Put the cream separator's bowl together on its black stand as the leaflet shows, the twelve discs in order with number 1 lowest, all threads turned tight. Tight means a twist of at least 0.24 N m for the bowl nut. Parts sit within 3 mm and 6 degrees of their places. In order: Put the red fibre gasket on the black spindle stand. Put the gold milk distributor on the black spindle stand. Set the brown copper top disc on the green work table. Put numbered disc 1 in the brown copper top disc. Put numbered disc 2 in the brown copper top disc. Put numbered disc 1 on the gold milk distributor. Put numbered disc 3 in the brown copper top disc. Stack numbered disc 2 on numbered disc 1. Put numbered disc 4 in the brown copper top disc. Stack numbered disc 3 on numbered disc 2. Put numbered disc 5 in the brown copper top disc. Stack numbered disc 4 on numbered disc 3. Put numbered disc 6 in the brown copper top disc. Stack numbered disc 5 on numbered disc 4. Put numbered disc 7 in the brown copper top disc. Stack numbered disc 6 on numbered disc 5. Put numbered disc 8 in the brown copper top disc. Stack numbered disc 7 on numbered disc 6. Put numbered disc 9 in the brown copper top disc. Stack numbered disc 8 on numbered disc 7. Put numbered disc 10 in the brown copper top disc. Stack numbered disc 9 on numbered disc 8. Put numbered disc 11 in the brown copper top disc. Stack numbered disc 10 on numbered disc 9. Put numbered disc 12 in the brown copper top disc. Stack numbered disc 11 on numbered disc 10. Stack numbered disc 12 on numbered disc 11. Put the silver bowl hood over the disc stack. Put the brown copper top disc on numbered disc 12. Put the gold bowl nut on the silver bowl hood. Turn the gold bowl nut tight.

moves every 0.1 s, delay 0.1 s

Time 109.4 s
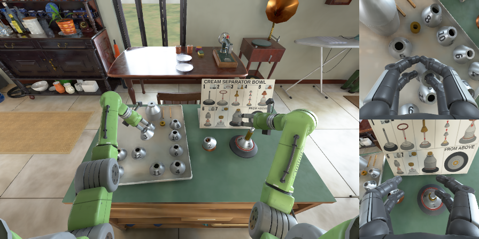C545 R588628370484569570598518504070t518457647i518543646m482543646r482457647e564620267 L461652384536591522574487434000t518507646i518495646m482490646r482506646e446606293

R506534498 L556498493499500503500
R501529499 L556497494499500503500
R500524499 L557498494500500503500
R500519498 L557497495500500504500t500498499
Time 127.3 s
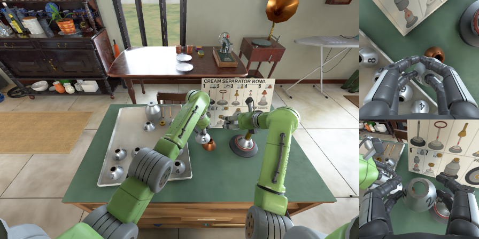C545 R569624370476568569597509524070t518457647i518543647m482545647r482455647e557617263 L533650377517596521576500435000t518508646i518495646m482490646r482506646e483595297

R549500497502517508500 L522506499
R544503497502516507500m500487499r500512499 L513512499
R532515497501512505500r500513499 L505515499
R519528498m500486499 L500514499
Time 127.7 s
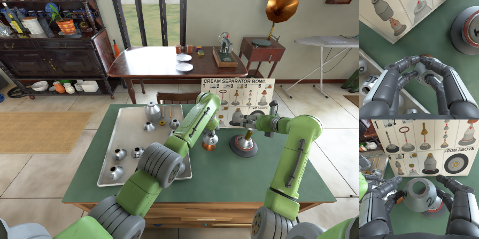C545 R587627370484564575598519504070t518457647i518543647m482545647r482455647e561618262 L540654377518596521576500435000t518508646i518495646m482490646r482506646e487594299

R508534498500502500500 L498509499
R502531498
R500526498m500485499r500514499
R500520498m500485498
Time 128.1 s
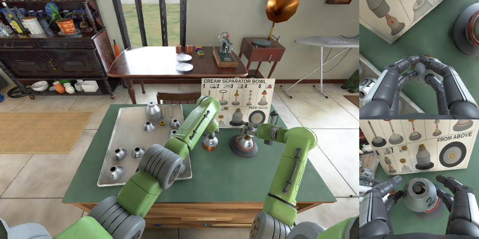C545 R590640369485565575598520503070t518457647i518543647m482545647r482455647e560622260 L540657377518596521576500435000t518508646i518495646m482490646r482506646e487596299

R499511498
Rm500484498r500515499
Rr500515498
hold
R499499499m500484498r500516498
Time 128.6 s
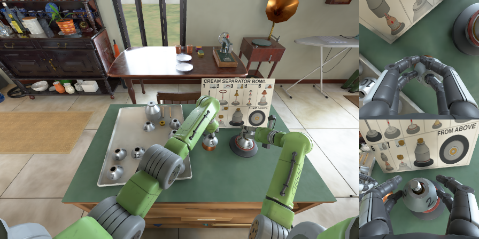C545 R590643369485565575598519502070t518457647i518543647m482545646r482455646e560623259 L540657377518596521576500435000t518508646i518495646m482490646r482506646e487596299

hold
Rm500483498 Li500503499
Rr500517499
Rr500517498
Rr500518498
Rm500482498
R498498499
hold
Rr500519498
Rm500481498
hold
R499500499501501500500r500520498 Lt500500499i500501499m500501499r500499499
